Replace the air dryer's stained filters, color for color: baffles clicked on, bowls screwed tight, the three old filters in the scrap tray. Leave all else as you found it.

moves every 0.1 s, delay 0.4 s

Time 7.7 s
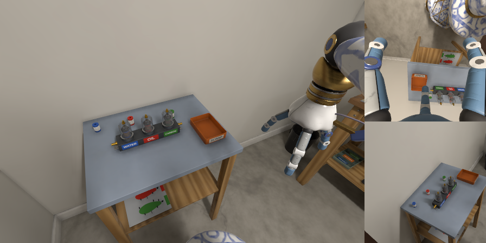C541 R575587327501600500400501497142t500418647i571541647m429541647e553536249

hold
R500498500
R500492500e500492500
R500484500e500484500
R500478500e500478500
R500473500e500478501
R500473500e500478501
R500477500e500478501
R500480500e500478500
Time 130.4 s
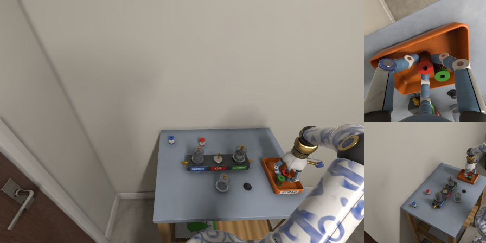C541 R622678364500600500424500435029t500477647i519511647m481511647e594569303

R500469500500498500500
R498461501500496501500
R494452504500495501500
R488450507500494500500
R477455513500494500500
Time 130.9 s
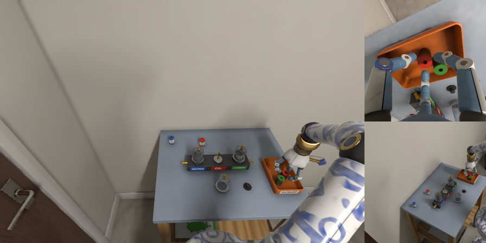C541 R622671364500600500424500435039t500473647i524513647m476514647e592565300

R467465519499494500500
R458477524499494500500
R454487527500494500500
R451495528500493501500
R452499528500493501500
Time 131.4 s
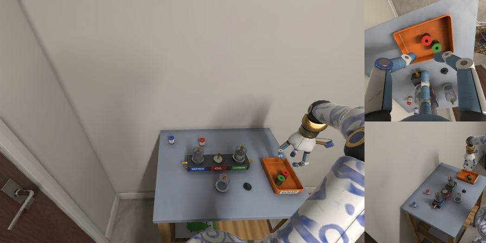C541 R615647368500600501431501428039t500473647i524513647m476514647e584556298

R451501528500493500500
R452501528500493500500
R451501528500492500500
R452501528500492501500
R452500528500493500500
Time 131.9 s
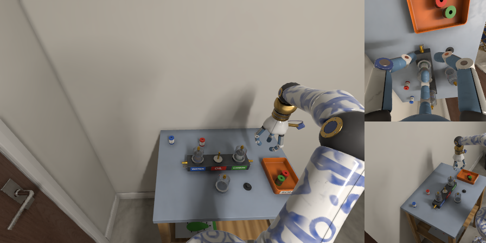C541 R591642382500600500440500420039t500473647i524513647m476514647e576557306

R452500527500493500500
R451501528501493500500
R452502528501493501500
R452506528501493501500
R453513527501493500500
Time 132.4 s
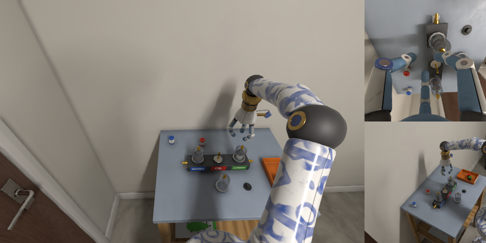C541 R565643397500600499451500413039t500473647i524513647m476514647e566563319

R459525523501493500500
R465535519500494500500
R477542514500495500500
R487543508501495500500
R495536503501494500500
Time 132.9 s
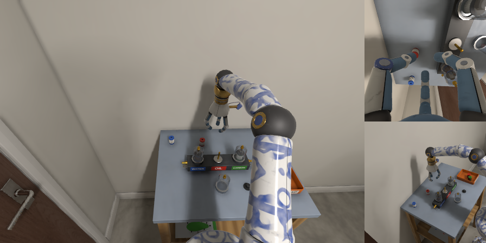C541 R541647411500600500462500407039t500473647i524513647m476514647e553576333

R499525501501495500500
R500513500
hold
hold
hold
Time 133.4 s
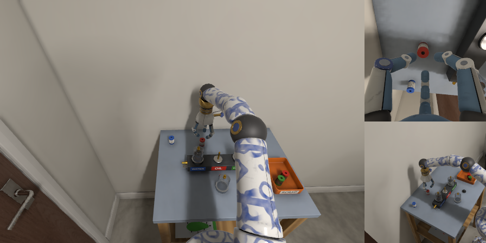C541 R532667416501600499472500404039t500473647i524513647m476514647e549587339

R500511502
R499521504
R499526504
R500521502500499500500
R500513500
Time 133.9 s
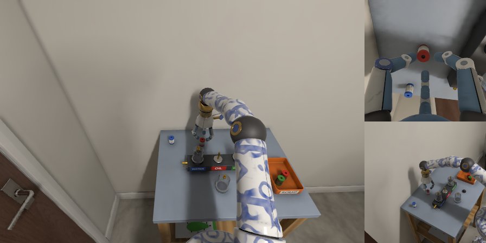C541 R532669416500600500473500404039t500473647i524513647m476514647e549588339

hold
hold
hold
Rt500505500i496498500m505498500
hold
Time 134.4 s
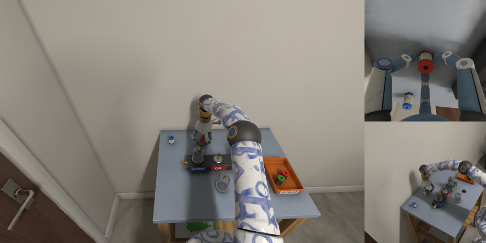C541 R531679417500600500474500403039t500473647i524513647m476514647e549594341

Rt500505500i496498500m505497500
Rt500505500i495498500m505497500
Rt500505500i496498500m505497500
Rt500505500i495498500m505497500
Rt500503499i496498498m504497498
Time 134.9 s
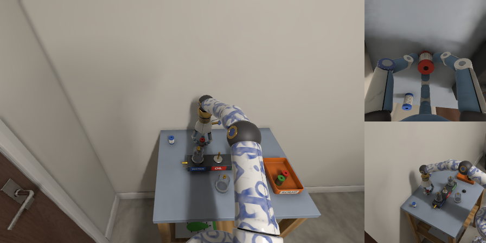C541 R531679417500600500474500403030t500477647i521512647m480512647e549594341

Rt500507496i491494495m509494494
Rt500511494i486492492m514491491
hold
R501495498500501500500m514493493
R502488496500502500500
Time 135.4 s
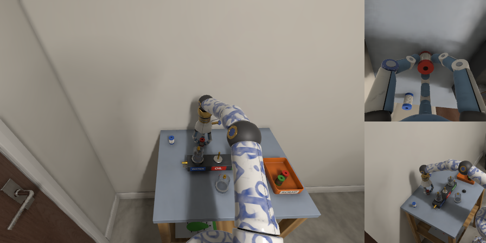C541 R531679417500600500474500403024t500480647i518510647m482510647e549594341

R505478490500502500500
R509469482500502500500
R513463472500503500500
R516463465500503500500e522454471
R518464461499503500500
